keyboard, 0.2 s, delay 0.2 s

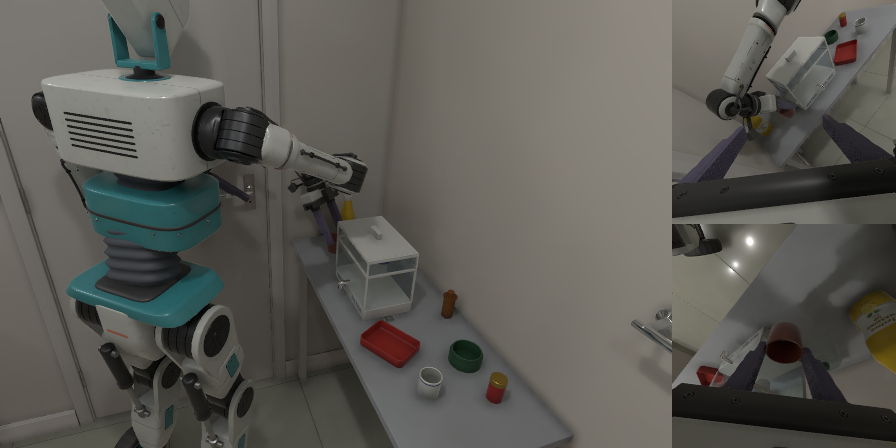R 26 667 1200, 40 88 -26, 55 0 83, 60. L -218 467 1167, 82 57 4, -25 42 -87, 128. Camera 773, 2 46 89, 100 -4 0

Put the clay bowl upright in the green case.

R> d13 r42 w15 q6 x10
